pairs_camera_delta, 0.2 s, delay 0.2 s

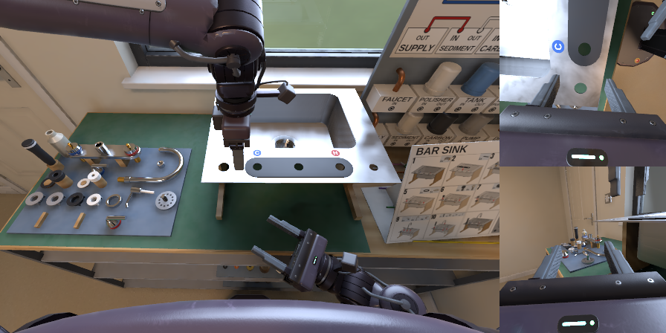R 34 149 463, -86 -49 13, 48 -70 53, 65. L -22 -35 480, 1 59 80, -1 80 -59, 70. Base. Head 0 53. Camera 646, 0 -60 -80

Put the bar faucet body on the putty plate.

R: position x=-2 y=+0 z=+0 rotation rx=+0.0 ry=+0.1 rz=+0.0 | L: position x=-2 y=+0 z=+0 rotation rx=+0.0 ry=+0.1 rz=-0.1 | base forward=+0 left=+117 turn_left=-0.3
